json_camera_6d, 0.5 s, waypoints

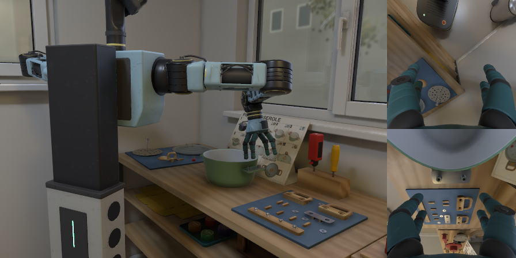R 257 95 1209, 14 99 -6, 82 -8 57, 101, tips 19 -59 131, 19 58 131, -19 59 131, -19 -59 131. L -390 -86 1454, -1 99 16, -99 -3 12, 112, tips 19 66 131, 19 -66 131, -19 -66 131, -19 66 131. Base. Camera 446, 1 -99 -16
{"right": {"position": [0.257, 0.095, 1.209], "rotation": [-0.561, 0.129, 0.818, 0.817, -0.076, 0.572], "gripper": 0.101, "thumb": [0.019, -0.059, 0.131], "index": [0.019, 0.058, 0.131], "middle": [-0.019, 0.059, 0.131], "ring": [-0.019, -0.059, 0.131]}, "left": {"position": [-0.390, -0.086, 1.454], "rotation": [-0.128, 0.152, -0.980, -0.992, -0.034, 0.125], "gripper": 0.112, "thumb": [0.019, 0.066, 0.131], "index": [0.019, -0.066, 0.131], "middle": [-0.019, -0.066, 0.131], "ring": [-0.019, 0.066, 0.131]}, "base": [0.000, 0.000, 0.000]}

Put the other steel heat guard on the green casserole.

{"right": {"position": [0.261, 0.104, 1.203], "rotation": [-0.579, -0.139, 0.804, 0.816, -0.088, 0.572], "gripper": 0.102, "thumb": [0.019, -0.059, 0.132], "index": [0.019, 0.059, 0.131], "middle": [-0.019, 0.060, 0.131], "ring": [-0.019, -0.059, 0.131]}, "left": {"position": [-0.390, -0.086, 1.454], "rotation": [-0.128, 0.153, -0.980, -0.992, -0.035, 0.124], "gripper": 0.112, "thumb": [0.019, 0.066, 0.131], "index": [0.019, -0.066, 0.131], "middle": [-0.019, -0.066, 0.131], "ring": [-0.019, 0.066, 0.131]}, "base": [0.000, 0.000, 0.000]}
